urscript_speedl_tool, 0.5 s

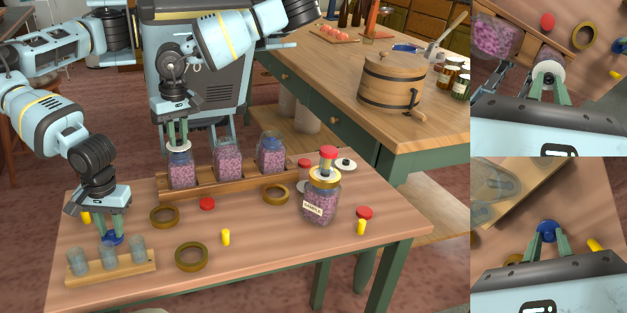R -288 598 612, 0 100 -1, -99 0 11, 29. L -147 467 808, -1 100 -1, -85 -1 -52, 21. Base. Camera 627, 0 54 84, 100 0 0

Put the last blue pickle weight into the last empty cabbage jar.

speedl(in_tool([-0.001, 0.000, 0.003, 0.00, 0.00, 0.00]), a=5) # right
rq_move(238) # right
speedl(in_tool([0.002, -0.001, 0.015, 0.01, -0.02, 0.00]), a=5) # left
rq_move(234) # left
set_base([0.000, 0.000, 0.000])
